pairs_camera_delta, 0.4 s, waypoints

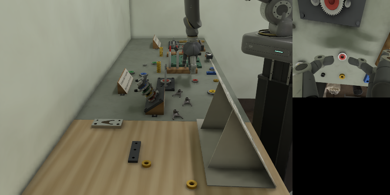R 257 -146 1606, 4 92 38, 1 -38 92, 39, tips 0 -32 158, 30 122 159, 0 30 160, -30 123 159. Base. Camera 552, -3 -92 -38

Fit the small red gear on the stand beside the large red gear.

position x=+28 y=+33 z=+20 rotation rx=+0.6 ry=+16.1 rz=+7.4 grip=-1 thumb thumb_x=+0 thumb_y=+1 thumb_z=+0 index index_x=+0 index_y=+3 index_z=-3 middle middle_x=+0 middle_y=+0 middle_z=+0 ring ring_x=+0 ring_y=+2 ring_z=-2 | base forward=+0 left=+0 turn_left=+0.0
